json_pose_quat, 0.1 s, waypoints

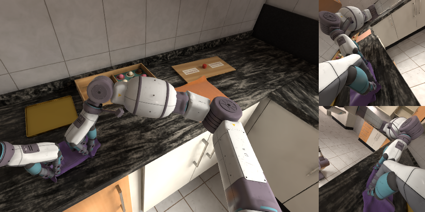R 667 22 48, 0 0 -100, -30 95 0, 0, tips 22 48 154, 25 67 156, 9 54 88. L 630 140 47, 1 0 -100, -24 97 0, 0, tips 22 -47 154, 26 -65 155, 8 -54 84. Base. Camera 226 -8 662, 61 -38 -70, -47 -88 7
{"right": {"position": [0.667, 0.022, 0.048], "rotation": [0.002, 0.151, -0.989, -0.001], "gripper": 0.000, "thumb": [0.022, 0.048, 0.154], "index": [0.025, 0.067, 0.156], "middle": [0.009, 0.054, 0.088]}, "left": {"position": [0.630, 0.140, 0.047], "rotation": [0.007, -0.122, 0.992, 0.000], "gripper": 0.000, "thumb": [0.022, -0.047, 0.154], "index": [0.026, -0.065, 0.155], "middle": [0.008, -0.054, 0.084]}, "base": [0.000, 0.000, 0.000]}

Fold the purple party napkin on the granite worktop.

{"right": {"position": [0.663, 0.017, 0.082], "rotation": [0.002, 0.125, -0.992, -0.001], "thumb": [0.023, 0.069, 0.147], "index": [0.028, 0.046, 0.148], "middle": [0.009, 0.054, 0.083]}, "left": {"position": [0.629, 0.138, 0.082], "rotation": [0.006, -0.104, 0.995, 0.001], "thumb": [0.023, -0.067, 0.147], "index": [0.029, -0.043, 0.147], "middle": [0.008, -0.054, 0.080]}}
